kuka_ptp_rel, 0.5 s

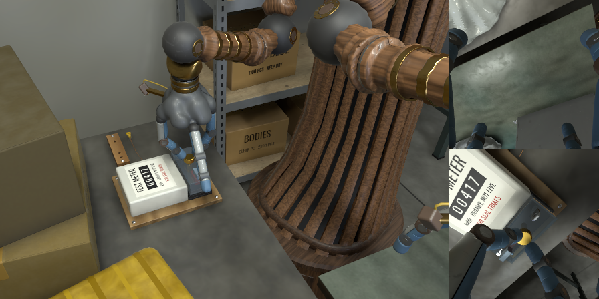R joints -48 17 36 101 -11 -114 -145, 600 -68 98, 0 0 -100, -89 45 0, 14, tips 0 -16 179, 146 0 158, 0 17 179, -146 0 158. L joints -11 61 72 91 -60 -106 19, 645 574 265, 0 0 -100, 0 -100 0, 195, tips 0 110 179, 110 0 179, 0 -110 179, -110 0 179. Torso joints 438. Camera 1132 573 793, -55 -54 -64, -71 71 1

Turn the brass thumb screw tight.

R: PTP_REL {A1 -2.25, A2 0.41, A3 2.94, A4 -0.82, A5 -1.05, A6 0.85, A7 20.66}
R: GRIP(14.6)
L: PTP_REL {A1 0.03, A2 0.03, A3 -0.02, A4 -0.16, A5 -0.03, A6 0.05, A7 0.11}
